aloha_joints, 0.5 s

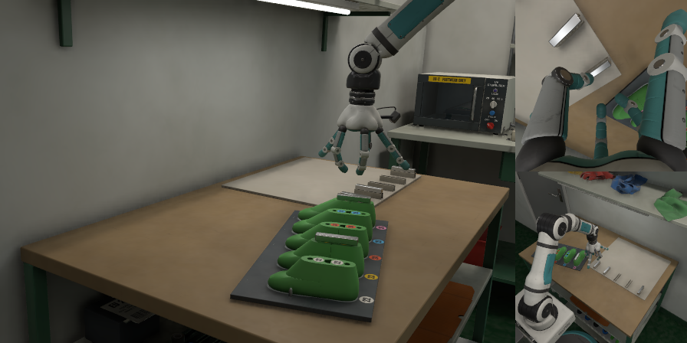R joints -14 36 99 1 45 -77, 600 138 110, 0 1 -100, 0 100 1, 48, tips 0 -32 146, 108 -35 133, 19 26 147, -19 26 147, -109 -36 133. Torso joints 743. Base. Camera 136 1314 385, 52 -82 -23, -84 -54 3
[-0.245, 0.636, 1.721, 0.014, 0.781, -1.339, 0.31, 0.000, -0.032, 0.146, 0.108, -0.035, 0.133, 0.019, 0.026, 0.147, -0.019, 0.026, 0.147, -0.109, -0.036, 0.133, 0.743, 0.000, 0.000, 0.000]

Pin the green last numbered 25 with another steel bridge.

[-0.228, 0.657, 1.721, 0.001, 0.759, -1.338, 0.31, 0.000, -0.032, 0.146, 0.112, -0.036, 0.129, 0.019, 0.027, 0.146, -0.019, 0.027, 0.146, -0.113, -0.037, 0.129, 0.743, 0.000, 0.000, 0.000]
